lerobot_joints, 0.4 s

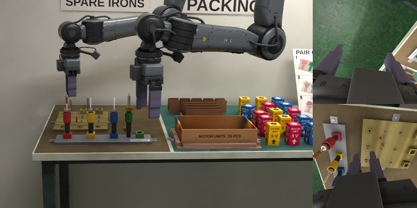R joints 15 -2 -6 74 2 -89 2, 515 -199 143, 0 0 -100, 2 -100 0, 22. L joints -7 -5 8 110 -18 -102 9, 383 253 205, 0 0 -100, 0 -100 0, 94. Torso joints 648. Base. Camera 736 1310 528, -32 -91 -27, -94 33 3
{"right_j1.pos": 14.6, "right_j2.pos": -1.6, "right_j3.pos": -5.6, "right_j4.pos": 74.2, "right_j5.pos": 2.5, "right_j6.pos": -88.7, "right_j7.pos": 2.0, "right_grip.pos": 24, "left_j1.pos": -7.3, "left_j2.pos": -4.8, "left_j3.pos": 7.9, "left_j4.pos": 109.6, "left_j5.pos": -17.7, "left_j6.pos": -102.2, "left_j7.pos": 8.9, "left_grip.pos": 100, "t1.pos": 647.8, "forward.pos": 0.0, "left.pos": 0.0, "turn_left.pos": 0.0}

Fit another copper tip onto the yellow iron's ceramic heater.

{"right_j1.pos": 12.4, "right_j2.pos": 1.0, "right_j3.pos": 1.2, "right_j4.pos": 67.8, "right_j5.pos": -4.9, "right_j6.pos": -79.9, "right_j7.pos": -7.3, "right_grip.pos": 24, "left_j1.pos": -7.3, "left_j2.pos": -4.7, "left_j3.pos": 7.9, "left_j4.pos": 109.5, "left_j5.pos": -17.7, "left_j6.pos": -102.2, "left_j7.pos": 8.9, "left_grip.pos": 100, "t1.pos": 647.8, "forward.pos": 0.0, "left.pos": 0.0, "turn_left.pos": 0.0}
